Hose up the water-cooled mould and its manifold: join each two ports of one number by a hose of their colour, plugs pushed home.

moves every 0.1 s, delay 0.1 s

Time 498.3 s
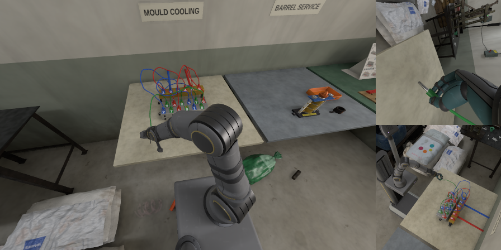C552 R452651346507582557400503507008t513529604i521550605m505549605e517556286 E491552

R552476511522497498500
R553476515522498498500
R552477519522500498500
R552478525522501498500
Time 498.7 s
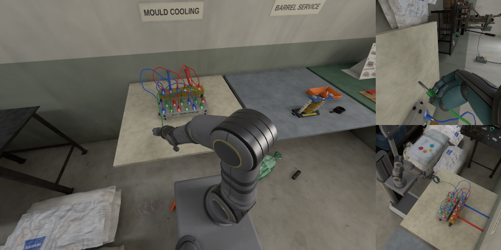C552 R470642350506564577400504505008t513529604i521550605m505549605e527551277 E491552

R550479530522503499500
R549480536522503498500
R547482540522503498500
R545485544521503497500
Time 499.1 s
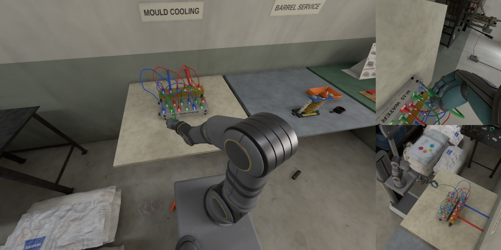C552 R487634361509542590400504508008t513529604i521550605m505549605e532550274 E491552

R542488547520503497500
R536497551517502498500
R531508554514502498500e495519550
R521521555509501499500
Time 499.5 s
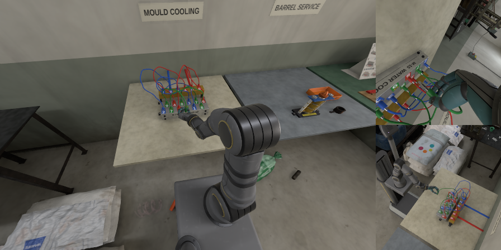C552 R501630377512520597401504512008t513529604i521550605m505549605e531552283 E491552

R510529555
R497530555
R487526555
R483519548
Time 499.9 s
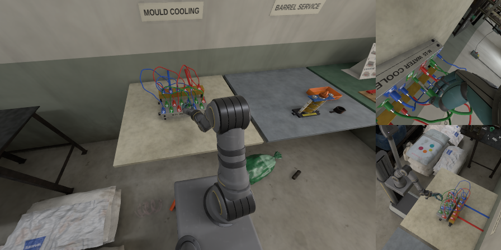C552 R505638396513514598401505513008t513529604i521550605m505549605e528562301 E491552

R484514538
R489508524
R493505512
hold
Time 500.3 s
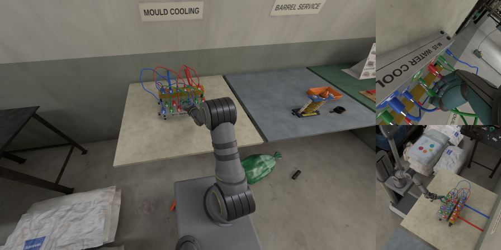C552 R501643408513514598401504513008t513529604i521550605m505549605e525571311 E491552

R498501502
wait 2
R499500501
hold
R499500501497500499500
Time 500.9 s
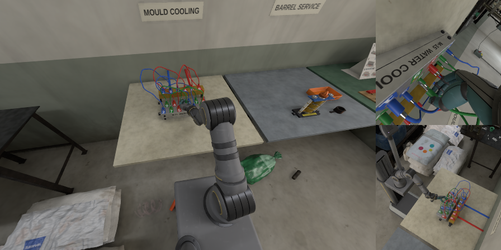C552 R500643409513514598401504513008t513529604i521550605m505549605e525571311 E491552

R500501500495500498500
R500501500494500497500
R501502500494500497500
R500503501495500497500
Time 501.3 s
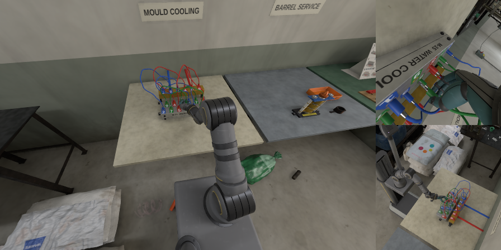C552 R500643409514519597401507512008t513529604i521550605m505549605e525570310 E491552

R500504501
R499505502
R499506501
R499506501
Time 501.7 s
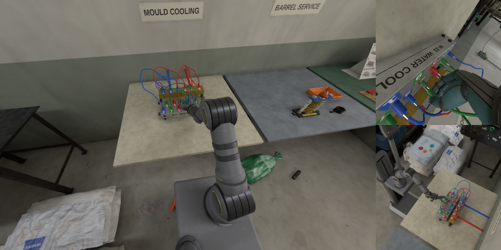C552 R500645409514522597401510512008t513529604i521550605m505549605e525570310 E491552

R499506501
R500505501
hold
R500501501
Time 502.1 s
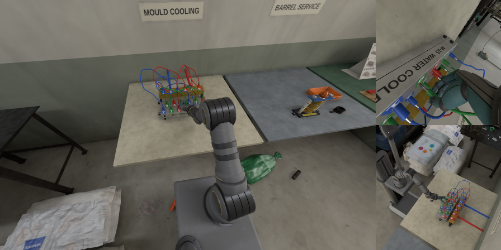C552 R500646409514522597401510512008t514529604i521550605m505549605e525571311 E491552

hold
hold
R499505501
R499509501t504532483i496484493m499483491
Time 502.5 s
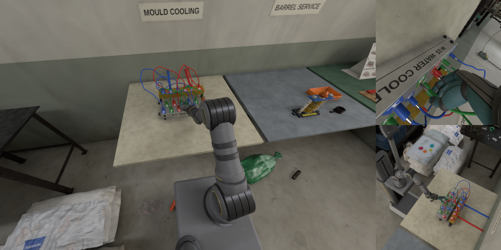C552 R500647409514522597401510512008t514529604i521550605m505549605e525571311 E491552

R500512501t505537478i496481491m498481488
R500512501t506537477i496480491m499480488
R500511500
Rt507537477
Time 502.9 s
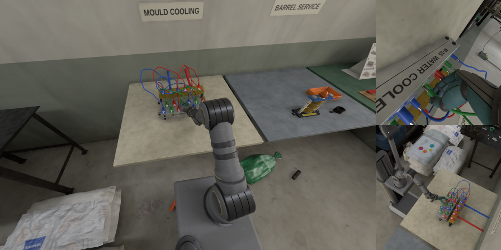C552 R500649409514521597401510512007t513530604i520550605m505549605e525573313 E491552

hold
R501505500
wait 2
R501502500t505531485i495486494m499485492
R501499501499500500500t501511497i498495499m500495498
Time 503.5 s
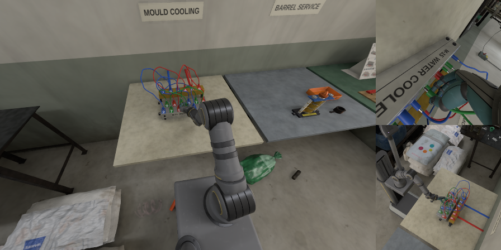C552 R500650409514521597401509512007t513529604i523548605m505548605e525573313 E491552

R501496501499501501500t500499500i500501500m499500500
R502494501500501503500t499499500m497501500
R501491502501501504500t499499499i500501499m499502499
R501489502501501505500t499498499i500501499m499502499
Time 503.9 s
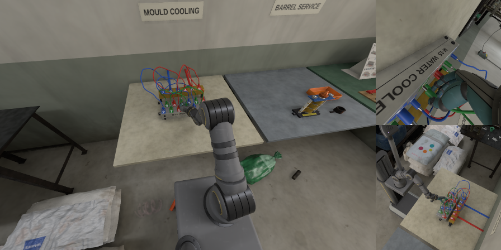C552 R500648409514522597401507513011t514527605i523551605m505550605e525572312 E491552

R500490502501501505500t499497500i500503500m500503500
R500491502500502505500t500497500
R500494502
Ri499500500m500501500
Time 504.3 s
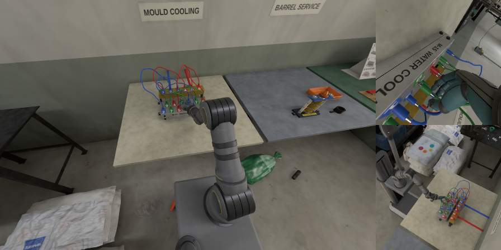C552 R500645409514522597401501514016t513524604i523554605m505552605e526571311 E491552

Ri498500500m500501500
Rt500501500i498500500m500501500
Ri498500500
Rt500502500i499498500m501498500
Rt500504500i499496500m501496500
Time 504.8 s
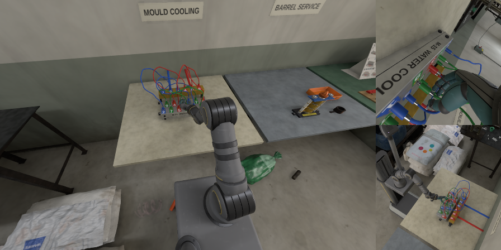C552 R500644409514522596401500515017t513524604i521554605m505553605e526571311 E491552

hold
Rt500504500i500496500m500496500
Rt500504500i500496500m500495500
Ri500496500
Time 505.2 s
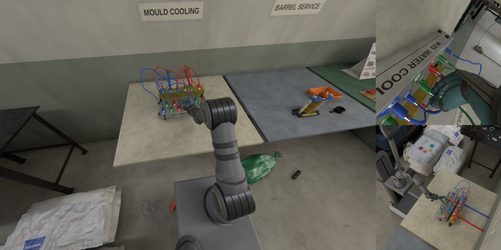C552 R500644409514522596401500515008t513528604i520550605m506549605e526571311 E491552

Rt500503500m500495500
Rt500504500i500501500m500495500
Rm499494500
Rt500505500m499494500
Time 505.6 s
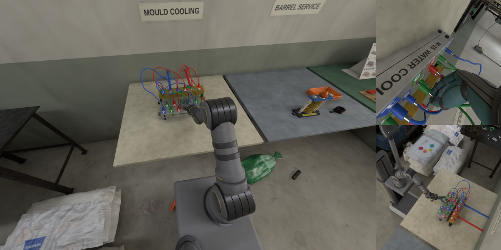C552 R500644409514522596401500515004t513530605i520548605m506545606e526571311 E491552

Rt500507500m499498499
hold
Rt501518493i498492497m499489494
Rt503530484i497485494m498480489
